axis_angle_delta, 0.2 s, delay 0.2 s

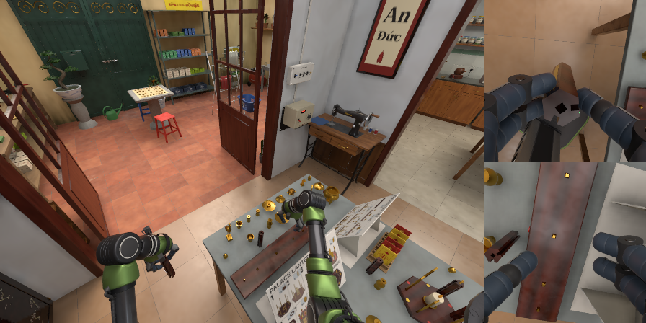R 608 -290 1067, 5 -11 -99, -66 -75 5, 46, tips 0 -32 145, 12 31 146, -12 31 147. L 461 229 1156, 15 9 -98, 51 -86 0, 17, tips 0 16 146, 12 -16 146, -12 -20 146. Base. Head -6 38. Camera 120 -10 1841, 78 -9 -61, -11 -99 0

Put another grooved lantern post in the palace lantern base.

right position: 4.2 9.2 -6.4; rotation: 0.02 -0.40 0.92 8.9; gripper: 4.6; thumb: 0.0 0.0 0.0; index: 0.0 0.0 0.0; middle: 0.0 0.0 0.0
left position: 0.0 0.0 0.0; gripper: 0.2; thumb: 0.0 -0.8 -0.2; index: 0.0 0.2 -0.1; middle: 0.0 1.1 -0.3
base: 0.0 0.0 0.0
